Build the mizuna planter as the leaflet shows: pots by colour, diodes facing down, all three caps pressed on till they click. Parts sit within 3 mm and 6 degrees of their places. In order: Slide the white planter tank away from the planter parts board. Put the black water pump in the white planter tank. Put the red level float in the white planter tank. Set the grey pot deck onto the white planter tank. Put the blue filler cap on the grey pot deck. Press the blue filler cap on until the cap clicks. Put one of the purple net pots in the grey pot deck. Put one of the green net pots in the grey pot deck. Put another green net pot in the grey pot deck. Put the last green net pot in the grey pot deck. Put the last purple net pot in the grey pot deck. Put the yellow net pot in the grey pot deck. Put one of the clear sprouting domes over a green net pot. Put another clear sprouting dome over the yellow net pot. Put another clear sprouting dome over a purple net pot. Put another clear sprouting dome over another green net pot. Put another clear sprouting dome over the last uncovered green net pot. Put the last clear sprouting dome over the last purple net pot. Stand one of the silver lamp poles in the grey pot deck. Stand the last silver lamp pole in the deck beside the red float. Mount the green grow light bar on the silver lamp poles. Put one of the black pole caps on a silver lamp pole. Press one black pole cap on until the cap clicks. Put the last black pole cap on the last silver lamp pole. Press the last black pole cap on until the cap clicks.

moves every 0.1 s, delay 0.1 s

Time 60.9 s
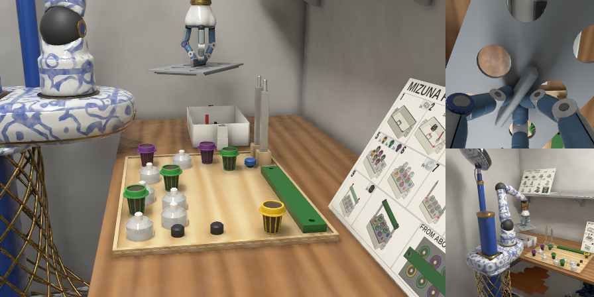C515 R485531604497600500593503462004t500484646i504504645m494504644e414431604

R494522536501480500500e504509518
R494525536502480500500e505510518
R494530535502481500500e508513518
R495535532501482500500
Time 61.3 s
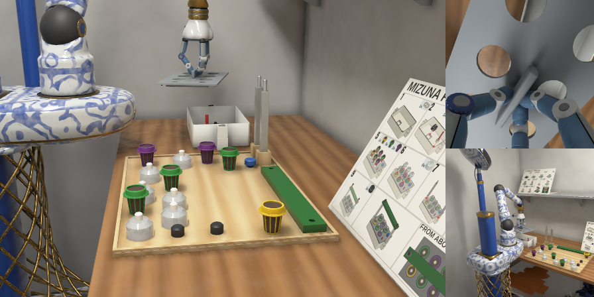C515 R482542619496600500600504491004t500484646i504504645m494504644e416435611

R496534525501485500500
R498530516502488500500
R499523508501493500500
R500517503501497500500
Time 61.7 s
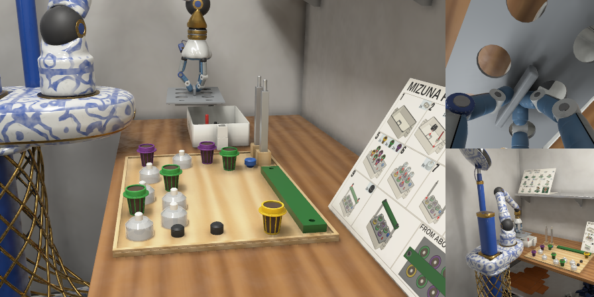C515 R481557629496600500599504512004t500484646i504504645m494504644e421441619

R500508501
hold
R500499499500500499500
hold
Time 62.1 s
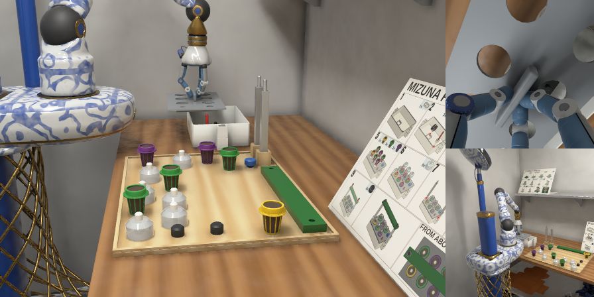C515 R481560629496600501599504513004t500484646i504504645m494504644e423443620

hold
R507499499
R515499497
R523499495500499500500
